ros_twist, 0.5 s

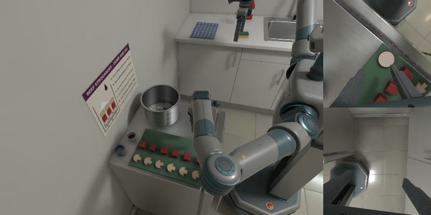R 450 -354 343, 0 0 -100, 0 -100 0, 128. L 452 307 103, -1 1 -100, -84 54 1, 66. Base. Camera 283 869 939, 38 -57 -73, -88 -47 -9

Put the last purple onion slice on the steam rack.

right_twist: {linear: {x: 0.000, y: 0.001, z: 0.000}, angular: {x: 0.00, y: 0.00, z: 0.00}}
right_gripper: {position: 0.128}
left_twist: {linear: {x: -0.033, y: 0.011, z: -0.054}, angular: {x: -0.02, y: -0.01, z: 0.00}}
left_gripper: {position: 0.066}
cmd_vel: {linear: {x: 0.000, y: 0.000}, angular: {z: 0.000}}
